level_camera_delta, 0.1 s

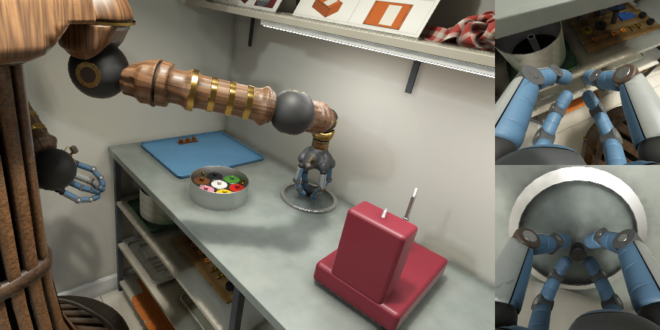R 313 642 1217, 0 100 0, -32 0 95, 35, tips 0 -28 179, 27 0 179, 0 27 178, -28 0 179. L -473 732 1217, 84 49 23, 52 -60 -61, 29, tips 0 25 178, 24 0 178, 0 -24 178, -24 0 178. Base. Camera 1495, 5 42 91, 99 -12 0

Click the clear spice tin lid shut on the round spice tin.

R500501500500500500498t500502500i498500500m500498500r503500500 L500500500500500500501i500500500m500500500r500500500 B500500500
